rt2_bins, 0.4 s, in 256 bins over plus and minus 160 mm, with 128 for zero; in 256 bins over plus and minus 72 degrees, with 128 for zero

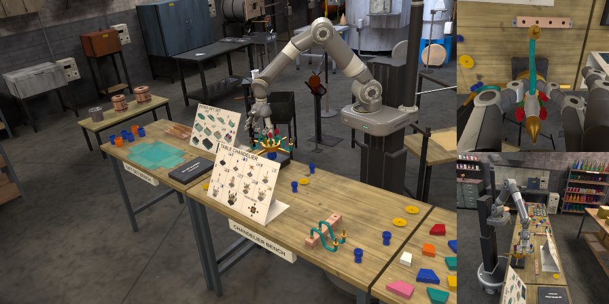R 490 -342 1107, 6 -5 -100, 18 -98 6, 6, tips 0 -16 175, 30 95 177, 0 13 177, -30 96 176. Base. Camera 1508 1206 1958, -40 -79 -46, -85 51 -14

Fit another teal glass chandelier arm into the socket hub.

0 128 128 120 128 128 128 255 128 128 128 128 128 128 128 128 128 128 128 128 128 128 128
